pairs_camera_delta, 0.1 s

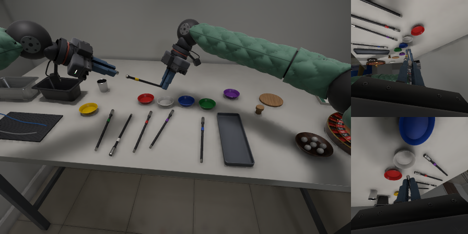R -44 -122 729, -45 83 32, 54 54 -64, 7. L -204 -147 597, 70 17 70, -28 -83 49, 11. Camera 462, 0 -77 -64

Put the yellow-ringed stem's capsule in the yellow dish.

R: position x=+17 y=+16 z=-15 rotation rx=+3.5 ry=-2.5 rz=-5.3 grip=-7 | L: position x=-20 y=+6 z=+7 rotation rx=-2.3 ry=-2.8 rz=+5.4 grip=-11
